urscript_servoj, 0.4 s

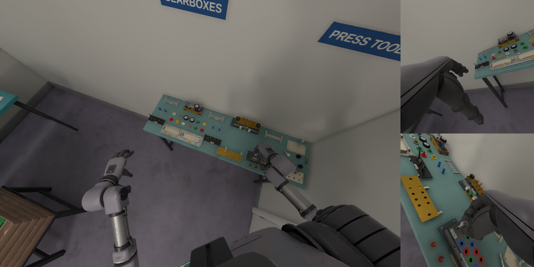R joints -40 29 110 1 -35 36, 267 -413 103, 0 0 -100, 98 -19 0, 10, tips 15 32 125, 21 57 125, 5 57 125, -12 43 56, -28 41 50. L joints -14 14 123 22 -59 -7, 435 276 231, 21 -9 -97, -94 24 -23, 96, tips 15 12 123, 26 -105 124, 5 -106 125, -16 -106 122, -40 -102 103. Torso joints 646. Base. Camera 212 -19 933, 34 -12 -93, -35 -94 0
servoj([-0.7012, 0.5096, 1.9201, 0.0241, -0.6098, 0.6335]) # right
rq_move(228) # right
set_thumb([0.015, 0.032, 0.125]) # right
set_index([0.021, 0.057, 0.125]) # right
set_middle([0.005, 0.057, 0.125]) # right
set_ring([-0.012, 0.043, 0.056]) # right
set_little([-0.028, 0.041, 0.050]) # right
servoj([-0.2462, 0.2481, 2.1498, 0.3830, -1.0217, -0.1164]) # left
rq_move(0) # left
set_thumb([0.015, 0.012, 0.123]) # left
set_index([0.026, -0.105, 0.124]) # left
set_middle([0.005, -0.106, 0.125]) # left
set_ring([-0.016, -0.106, 0.122]) # left
set_little([-0.040, -0.102, 0.103]) # left
set_torso([0.646])
set_base([0.000, 0.000, 0.0000])

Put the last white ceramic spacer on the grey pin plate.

servoj([-0.6855, 0.4801, 1.8930, -0.0040, -0.5895, 0.6211]) # right
rq_move(255) # right
set_thumb([0.016, 0.045, 0.121]) # right
set_index([0.021, 0.051, 0.123]) # right
set_middle([0.005, 0.051, 0.122]) # right
set_ring([-0.012, 0.043, 0.055]) # right
set_little([-0.027, 0.040, 0.051]) # right
set_base([0.000, 0.000, -0.0001])
